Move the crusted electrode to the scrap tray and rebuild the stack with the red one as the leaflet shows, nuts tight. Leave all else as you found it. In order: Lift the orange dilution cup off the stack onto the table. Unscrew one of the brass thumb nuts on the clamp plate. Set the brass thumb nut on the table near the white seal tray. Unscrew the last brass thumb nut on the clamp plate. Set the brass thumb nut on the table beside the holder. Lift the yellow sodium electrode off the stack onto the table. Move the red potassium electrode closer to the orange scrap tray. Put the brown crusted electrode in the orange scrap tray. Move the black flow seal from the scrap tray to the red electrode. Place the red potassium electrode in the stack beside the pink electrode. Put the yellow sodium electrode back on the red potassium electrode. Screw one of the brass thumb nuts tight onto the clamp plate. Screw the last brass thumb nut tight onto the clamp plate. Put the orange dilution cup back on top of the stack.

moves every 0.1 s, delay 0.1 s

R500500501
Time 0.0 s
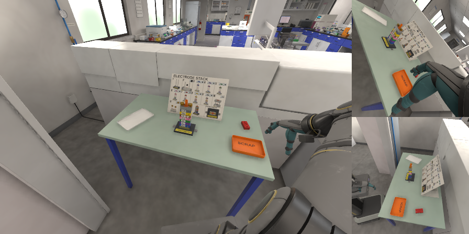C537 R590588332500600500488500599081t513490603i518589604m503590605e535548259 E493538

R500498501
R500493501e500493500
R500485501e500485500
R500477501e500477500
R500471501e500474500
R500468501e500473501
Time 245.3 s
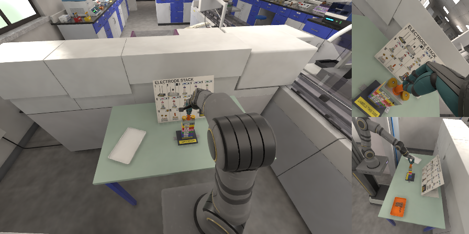C547 R518629377500600500486500599000t513534604i519540605m505540604e526547282 E492548

hold
hold
R503492499t500504499i500501500m500501500
R506482499500499500500t500491502i501512503m501514503
R520474498500496500500t500475502i501528502m501524502
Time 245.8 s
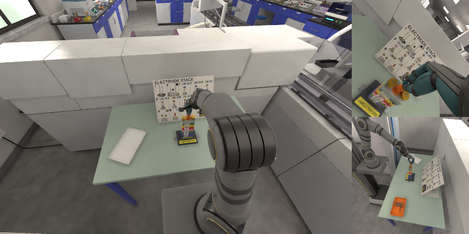C547 R518628377500600500486500599000t513534604i520542605m505541605e528547281 E492548

R535472497500493500500t500469500i500530500m500531500
R551474496500489500500m500524499
R560478495500487500500i499513498
R562484495500487500500
R558491495500488500500t500498500
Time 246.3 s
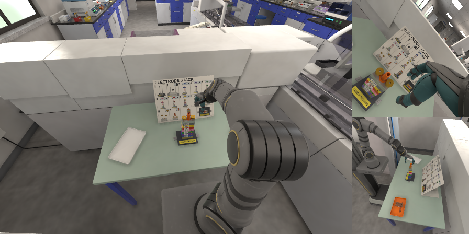C547 R536617375500600500473500596058t513504604i521574605m505575606e534546278 E492548

R544499497500491500500
R529505499
R515506500
R507504500
R502501500500499499500
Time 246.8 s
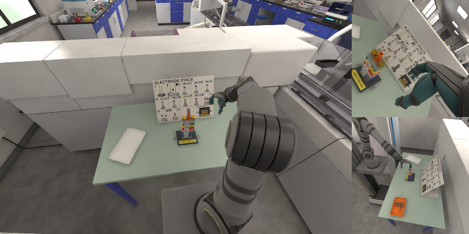C547 R551617374500600500464500593060t513503604i520576605m505576606e533547283 E492548

hold
hold
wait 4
R500501500
hold
hold
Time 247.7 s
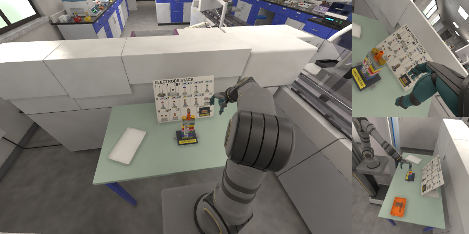C547 R551617374500600500463500593060t513503604i520576605m505576606e533547283 E492548

R500500501
hold
hold
hold
hold
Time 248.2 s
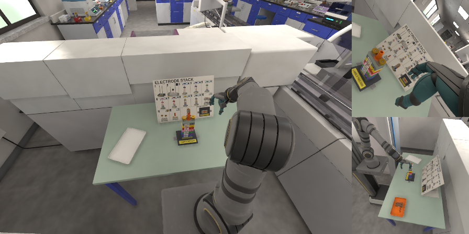C547 R551617374500600500463500593060t513503604i520576605m505576606e533547283 E492548

hold
hold
hold
hold
hold
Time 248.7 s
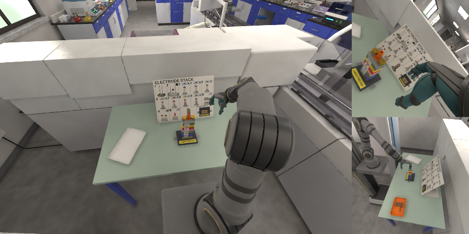C547 R551617374500600500463500593060t513503604i520576605m505576606e533547283 E492548

done
